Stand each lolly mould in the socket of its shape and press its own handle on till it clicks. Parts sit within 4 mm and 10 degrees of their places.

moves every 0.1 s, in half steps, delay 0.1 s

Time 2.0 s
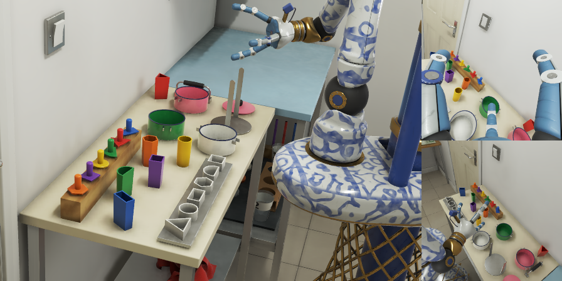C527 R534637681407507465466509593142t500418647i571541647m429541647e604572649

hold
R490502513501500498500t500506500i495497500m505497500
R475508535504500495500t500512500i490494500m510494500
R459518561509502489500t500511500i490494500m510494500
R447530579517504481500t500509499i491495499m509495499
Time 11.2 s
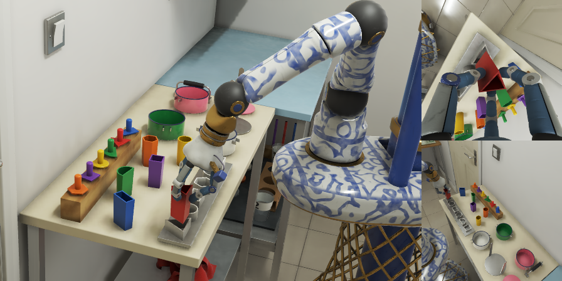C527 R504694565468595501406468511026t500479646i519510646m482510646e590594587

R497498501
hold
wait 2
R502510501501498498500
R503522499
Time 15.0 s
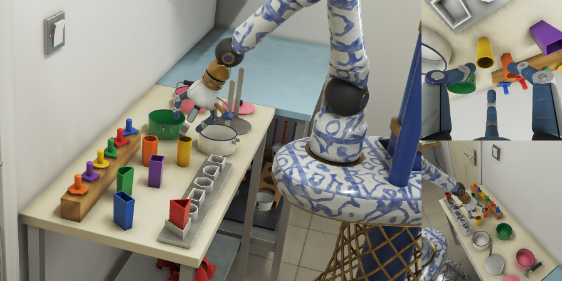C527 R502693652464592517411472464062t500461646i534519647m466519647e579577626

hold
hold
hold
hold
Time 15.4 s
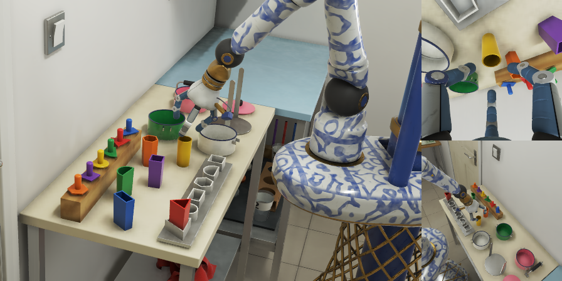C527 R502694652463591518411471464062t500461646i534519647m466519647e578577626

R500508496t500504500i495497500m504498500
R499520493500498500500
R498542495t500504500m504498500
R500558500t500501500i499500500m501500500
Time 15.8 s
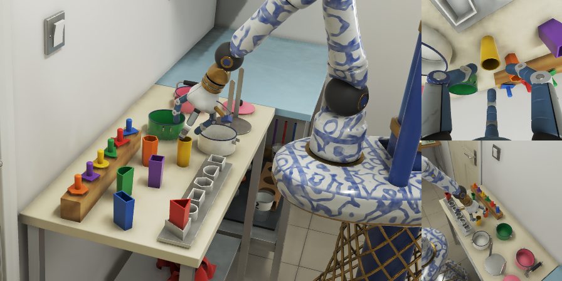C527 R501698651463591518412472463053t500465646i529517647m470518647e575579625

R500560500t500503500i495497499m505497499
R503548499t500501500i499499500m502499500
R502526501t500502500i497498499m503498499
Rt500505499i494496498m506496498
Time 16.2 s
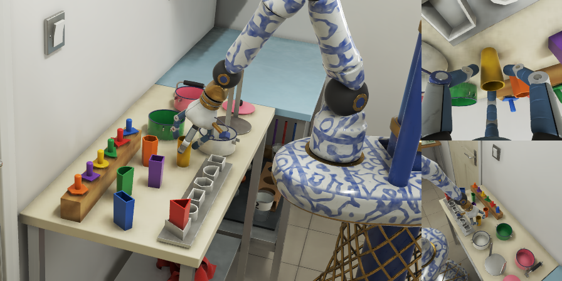C527 R502708651463591518412472463048t500467646i527515646m473516646e566582626

Rt500501500i501501500m499500500
Rm498501501
hold
Rt500500501i500500501m500500501
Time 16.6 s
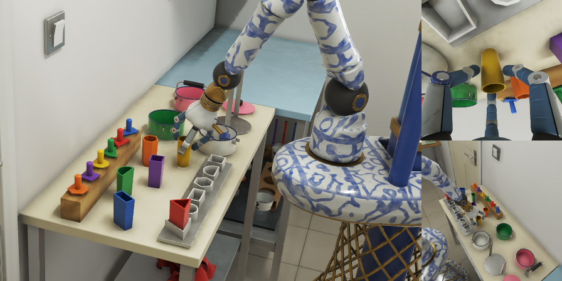C527 R502708652463591517412471463048t500468646i527516646m472516646e566582626

R500500500t500504500i497498500m504498500
R500502500t500504500i496498500
Rt500505500i496497500m504498500
Rt500504500i496498500m504498500
Rt500504500i496498500m504498500
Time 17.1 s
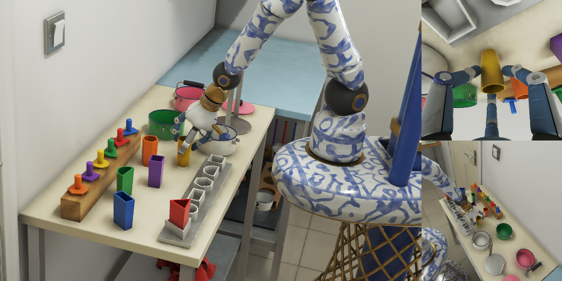C527 R502708652463591517412471463039t500473647i524514647m477513647e566582627

Rt500499500i501500500m504498500
Rt500503499i496497499m503498499
Rt500506498i492495497m507496497
Rt500505499i494496498m504498498
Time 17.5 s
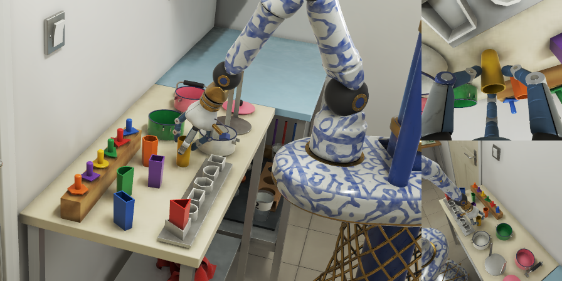C527 R502708651463591517412471463036t500473647i523514647m478512647e566582627

hold
R498498499
R500482491500498500500
R502460477500496500500
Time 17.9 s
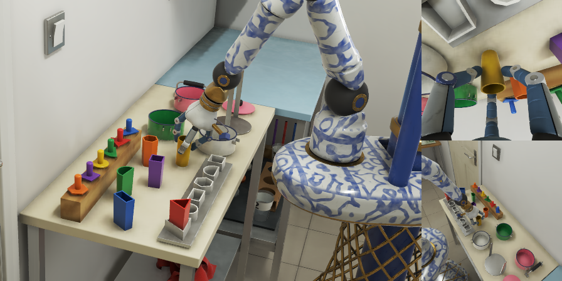C527 R501707651463591517412471463036t500473647i523514647m479512646e567582626

R506452448499486497500
R507454416498472495500t500505498
R509464397499460493500i494495497m504497498
R511474389501452494500t500506498i493495497m505497498
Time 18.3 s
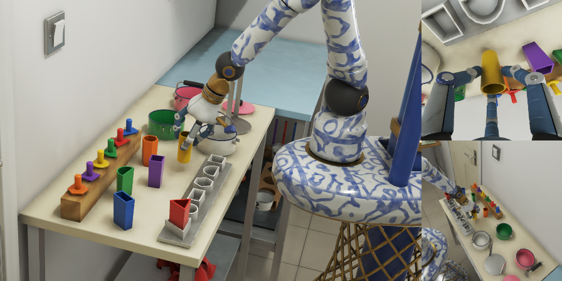C527 R503698635463593510419474447036t500474647i523514647m479512646e578578623

R512480387500448496500
R510484386498444495500
R510488386497444497500
R510492386497446501500
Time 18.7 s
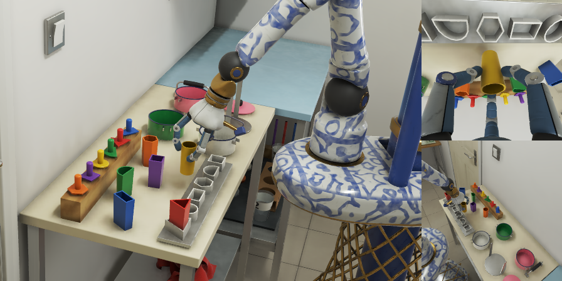C527 R505694611465594496444476420036t500473647i523513647m479512646e582577624

R512494387497450503500
R512498387497456503500
R509506401497468503500e490510474
R507512422497480503500e490512469
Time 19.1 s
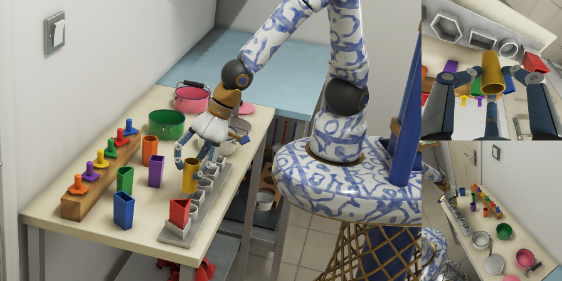C527 R507694588466593485472474408036t500473647i523513647m479512646e580578621

R505512454497490501500
R501504483
R501500498i494494497
hold
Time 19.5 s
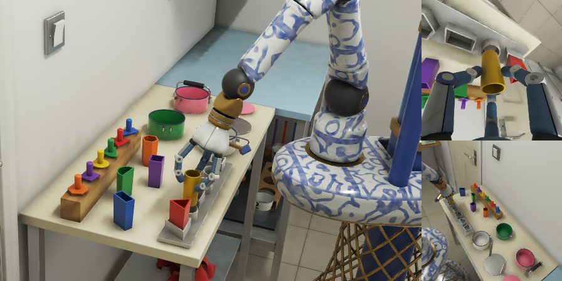C527 R508696582467593482476474407036t500473647i523513647m479512646e579579618

hold
hold
R497506497502492496500
R496514494505488494500
R496520494504492495500
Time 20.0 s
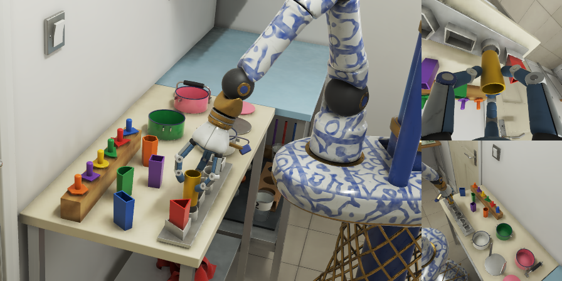C527 R508697582469593482478475406036t500473647i523513646m479512646e577580617

R499522497
R500526500
R499530502
R500530500
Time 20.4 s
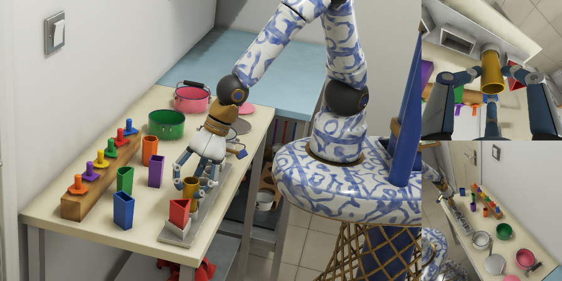C527 R507702581470594483480476405036t500473647i523513646m479512646e573582615

R500524500
hold
hold
hold
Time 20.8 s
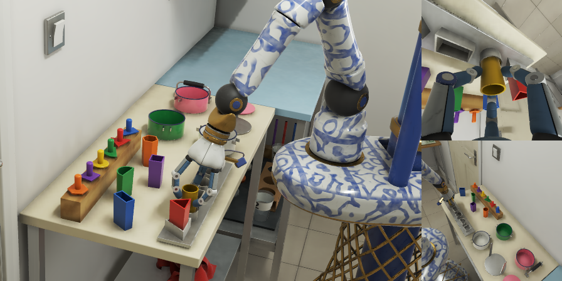C527 R507706581470594483480476405037t500473647i523514646m478513646e571583614

Rt500504498i496496498m503499499
Rt500501500i499498500m501500500
R500500500t500499500i501500500m499500500
R500498500t500498500i501500500m499500500
R500496500t500498500i502501500m498501500
R500492500t500497500i502501500m498501500
R500470500t500495500i505503500m494503500
R500444500t500492500i507504500m491505500
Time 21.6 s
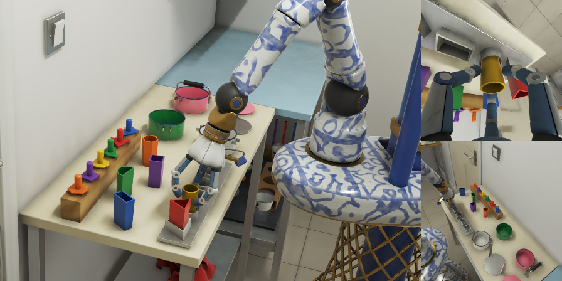C527 R507703581470594483480476405043t500469647i526515646m476514646e573582615

R502424501
R500420500i504502500
R498446499
hold
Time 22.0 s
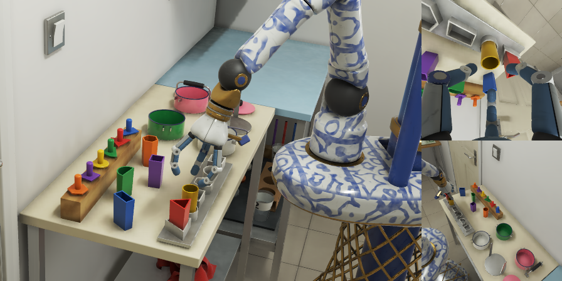C527 R507689581470594483480476405057t500463647i532518647m468518646e581578621

hold
R500500500
hold
B501505500
B503513500
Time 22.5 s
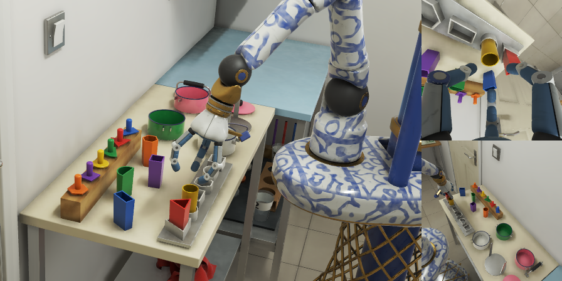C527 R507688581470594483480476405058t500463647i532518647m468518646e582578620

B506522500
B509531500
B511539501
B512545501
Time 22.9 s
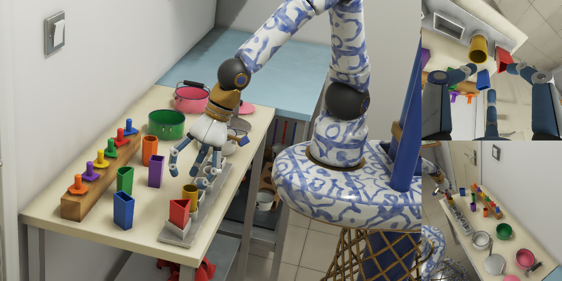C527 R506688571470594483480476405058t500463647i532518647m468518646e580578608

B513551501
B514555500
B515558500
B516559501
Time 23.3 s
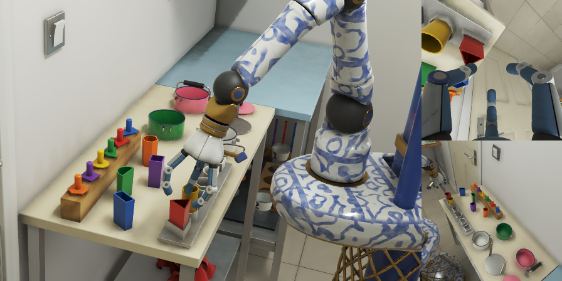C527 R504688548470594483480476405058t500463647i532518647m468518646e577578584

B516559501
B515558501
B514554500
B513549501
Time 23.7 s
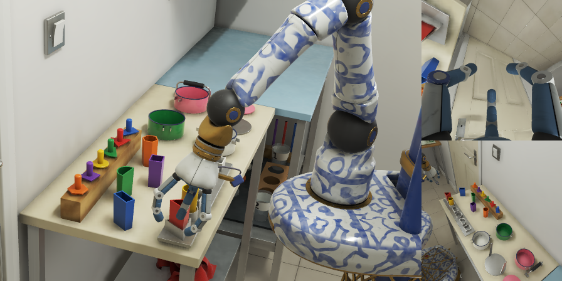C527 R501688522470594483481476405058t500463647i532518647m468518646e575578559

B512543501
B510536500
B508529500
B505520500
